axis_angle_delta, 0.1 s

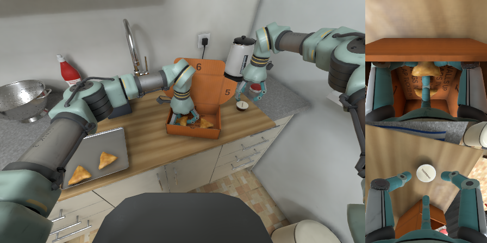R 650 -288 112, 0 0 -100, -100 -2 0, 70, tips 0 -43 147, 37 21 147, -37 21 147. L 554 2 36, 1 0 -100, 93 37 1, 37, tips 0 26 133, 22 -13 132, -24 -14 132. Base. Head 0 47. Camera 108 -1 523, 68 0 -73, 0 -100 0

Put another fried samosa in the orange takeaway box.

right position: 0.0 0.0 0.0; gripper: 7.0; thumb: 0.0 0.0 0.0; index: 0.0 0.0 0.0; middle: 0.0 0.0 0.0
left position: 0.0 0.0 0.0; gripper: 4.1; thumb: 0.0 0.3 0.0; index: 0.3 -0.1 0.0; middle: -0.3 -0.2 0.0
head: -0.1 0.0
